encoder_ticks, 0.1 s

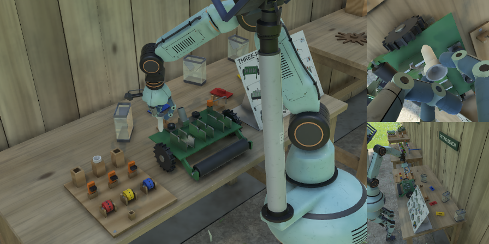R joints -36 15 103 -22 54 108, 410 229 198, 16 -15 -98, 48 -85 21, 34, tips 0 28 102, 20 13 147, -20 11 147. Torso joints 264. Base. Camera -697 1004 1054, 66 -52 -55, -64 -77 -4
1640,2218,3221,1803,2668,3275,34,0,28,102,20,13,147,-20,11,147,264,0,0,2048

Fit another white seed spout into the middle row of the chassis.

1688,2163,3293,1788,2680,3384,19,0,28,103,10,12,143,-9,10,144,264,0,0,2048
